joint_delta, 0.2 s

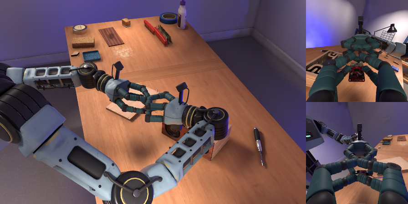R joints 4 51 11 80 -46 102 -162, 411 -336 196, 5 99 -11, 97 -8 -24, 0, tips 19 -6 109, 19 6 109, -19 7 109, -19 -7 109. L joints 46 -13 -63 60 -67 36 -155, 421 -325 184, -8 -99 -7, -97 6 23, 5, tips 19 11 129, 19 -10 129, -19 -23 132, -19 22 132. Torso joints 736. Camera -202 -676 779, 68 35 -64, 47 -88 2

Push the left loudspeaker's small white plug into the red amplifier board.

R498500501498499502497500t500502499i500496498m500496497r500504497 L500500500500500500500499t500500500i500500500m500514496r500486496
